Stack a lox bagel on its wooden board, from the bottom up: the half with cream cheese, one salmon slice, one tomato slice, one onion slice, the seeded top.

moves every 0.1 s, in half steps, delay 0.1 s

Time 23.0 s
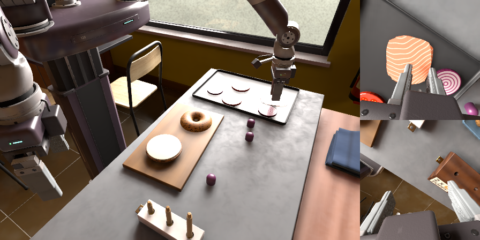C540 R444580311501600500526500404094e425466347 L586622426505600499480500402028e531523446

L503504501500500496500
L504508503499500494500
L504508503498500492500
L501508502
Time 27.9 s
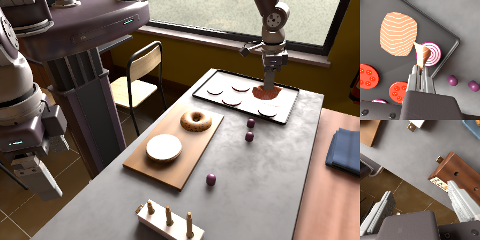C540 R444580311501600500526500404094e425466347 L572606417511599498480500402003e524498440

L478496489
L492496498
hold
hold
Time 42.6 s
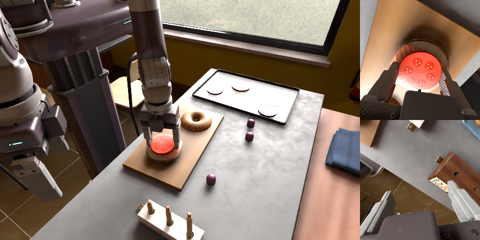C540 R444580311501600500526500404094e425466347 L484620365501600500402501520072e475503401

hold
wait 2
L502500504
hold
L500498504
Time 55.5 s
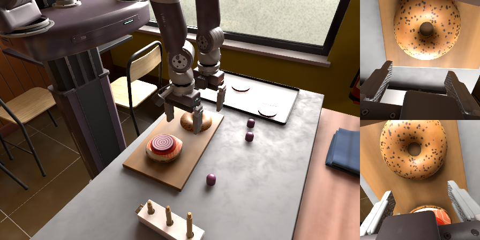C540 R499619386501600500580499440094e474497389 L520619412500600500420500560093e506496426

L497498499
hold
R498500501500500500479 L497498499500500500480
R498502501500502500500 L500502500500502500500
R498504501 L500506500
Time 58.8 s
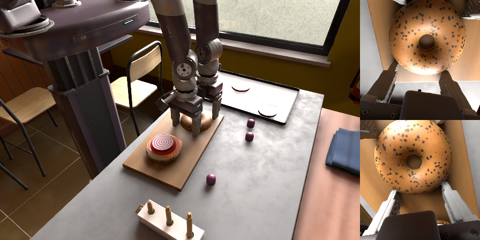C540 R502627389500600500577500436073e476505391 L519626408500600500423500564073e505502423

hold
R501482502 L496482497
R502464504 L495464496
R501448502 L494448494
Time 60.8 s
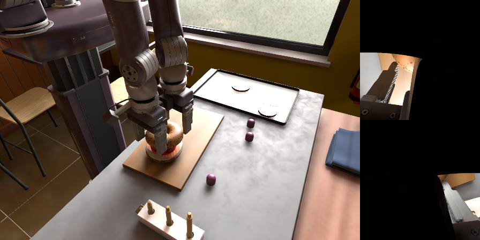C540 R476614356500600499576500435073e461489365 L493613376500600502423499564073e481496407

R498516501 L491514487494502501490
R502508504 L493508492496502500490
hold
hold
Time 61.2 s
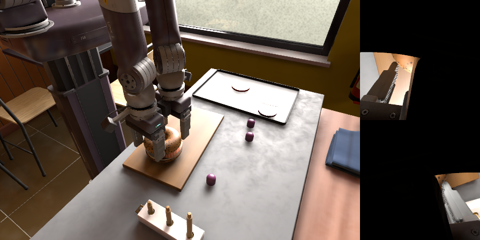C540 R476616355499600499576500435073e462491364 L492616375500600502423499564073e480498406

hold
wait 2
R501498506502498499512 L500496496496502500512
R499498503502498499521 L501496497496502500521
R496498500 L504496503
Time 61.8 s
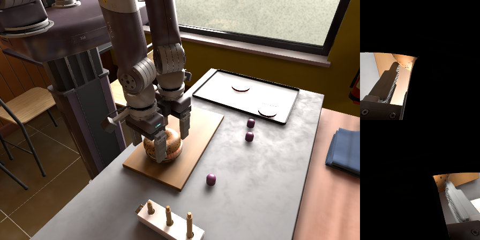C540 R476616356500600499576500435094e462491364 L492616374500600501423500564086e481498406

R490496494 L507496512
R484484484 L513484520
R477468474 L522468529
R468442467 L529444537
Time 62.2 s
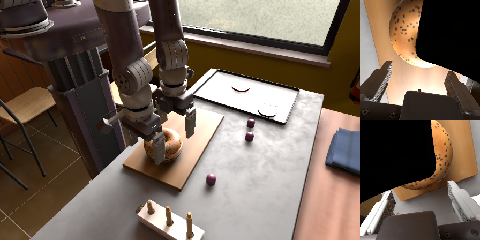C540 R473613352500600500576500436094e459488361 L495612378500600500423500564094e483494409

R465424465 L532424542
R468420467500500500500 L530420538
R474430473 L525430534
R481448481 L518448524
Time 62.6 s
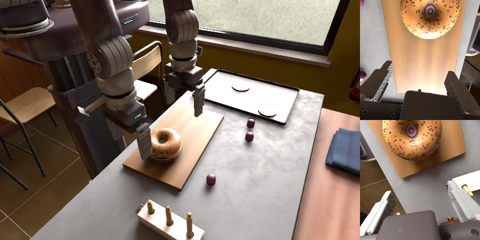C540 R466598345501600500576499435094e449475359 L501598385500600499423501564094e485480417

R486466487 L513466516
R493482492 L507482510
hold
hold
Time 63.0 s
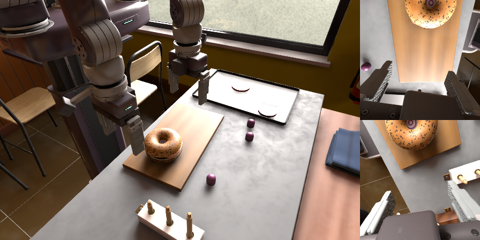C540 R465594343500600500577500436094e446471359 L503593387500600500423500564094e486477420

hold
R497498504
hold
hold
hold
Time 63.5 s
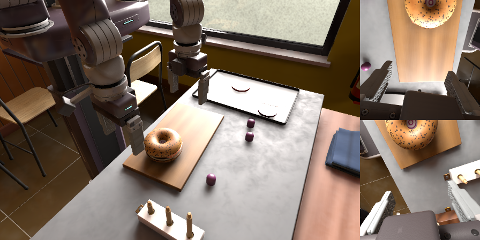C540 R465594343500600500576500436094e446471359 L503593387500600500423500564094e486477420

hold
hold
hold
hold
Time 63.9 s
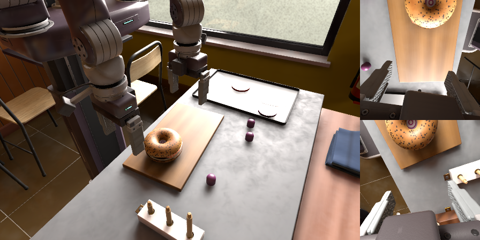C540 R465594343500600500576500436094e446471359 L503593387500600500423500564094e486477420

hold
hold
hold
hold
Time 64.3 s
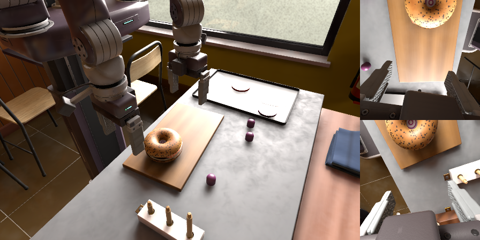C540 R465594343500600500576500436094e446471359 L503593387500600500423500564094e486477420

done
